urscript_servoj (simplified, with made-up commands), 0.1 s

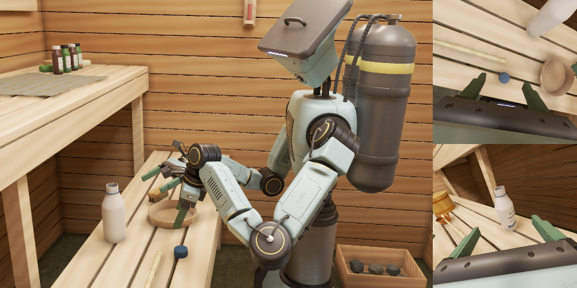R joints 16 -4 -16 104 -150 53 -26, 546 2 158, 72 63 -29, 65 -76 -1, 110. L joints 36 39 -32 124 -132 104 53, 434 208 151, 35 -11 -93, 3 -99 13, 78. Torso joints 46. Camera 296 1260 707, 3 -95 -30, -100 -4 3
right: servoj([0.2784, -0.0750, -0.2801, 1.8128, -2.6188, 0.9201, -0.4535])
right: rq_move(0)
left: servoj([0.6206, 0.6804, -0.5590, 2.1584, -2.2963, 1.8234, 0.9216])
left: rq_move(74)
set_torso([0.046])

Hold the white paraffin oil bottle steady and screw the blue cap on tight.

right: servoj([0.3258, -0.1244, -0.3004, 1.6790, -2.6619, 0.8586, -0.4641])
left: servoj([0.7163, 0.6645, -0.7126, 2.0384, -2.2255, 1.8343, 1.0233])
left: rq_move(83)
